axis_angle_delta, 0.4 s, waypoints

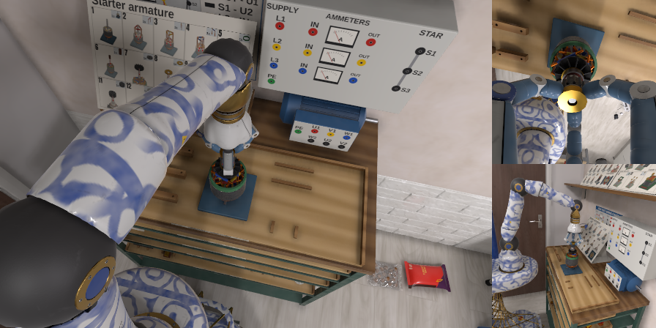R 453 -68 211, 0 0 -100, -27 -96 0, 24, tips 0 -22 132, 17 9 132, -17 10 131. Base. Camera 120 -158 797, 48 7 -87, 22 -97 4

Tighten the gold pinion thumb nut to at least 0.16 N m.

position: 0.2 0.1 0.1; rotation: 0.00 0.00 -1.00 23.8; gripper: 1.0; thumb: 0.0 1.0 -0.5; index: -1.1 -0.9 -0.8; middle: 0.8 -1.0 -0.7
